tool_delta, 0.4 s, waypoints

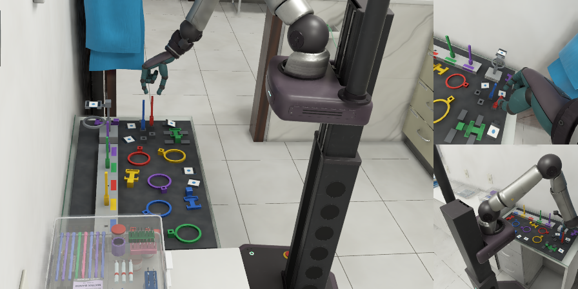R -137 854 1650, -1 95 -31, -100 -4 -9, 15, tips 15 26 124, 15 68 126, 6 43 74, -10 40 66, -22 39 60. Base. Camera 1812, 5 54 84, 100 -9 0

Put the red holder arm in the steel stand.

R493500524500500499489t500507500i501491500m500500500r500500500l501500500 B500500500
